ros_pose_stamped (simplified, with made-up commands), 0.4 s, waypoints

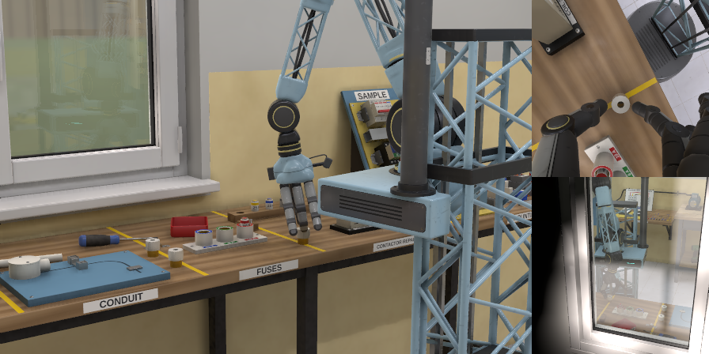R 403 46 60, -12 -13 -98, -76 65 1, 41, tips 0 -34 176, 30 123 157, 0 30 178, -30 121 160. Camera -1004 1473 547, 72 -67 -18, -68 -73 0
pose: {position: {x: 0.4033, y: 0.0463, z: 0.0603}, orientation: {x: 0.415, y: -0.906, z: 0.033, w: 0.081}}
gripper: {position: 0.0412}
thumb: {thumb_x: 0.0000, thumb_y: -0.0342, thumb_z: 0.1758}
index: {index_x: 0.0303, index_y: 0.1233, index_z: 0.1574}
middle: {middle_x: 0.0000, middle_y: 0.0303, middle_z: 0.1777}
ring: {ring_x: -0.0303, ring_y: 0.1211, ring_z: 0.1602}

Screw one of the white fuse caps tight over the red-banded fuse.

pose: {position: {x: 0.4030, y: 0.0469, z: 0.0403}, orientation: {x: 0.415, y: -0.906, z: 0.033, w: 0.080}}
gripper: {position: 0.0315}
thumb: {thumb_x: 0.0000, thumb_y: -0.0285, thumb_z: 0.1758}
index: {index_x: 0.0303, index_y: 0.1243, index_z: 0.1573}
middle: {middle_x: 0.0000, middle_y: 0.0262, middle_z: 0.1777}
ring: {ring_x: -0.0303, ring_y: 0.1252, ring_z: 0.1567}
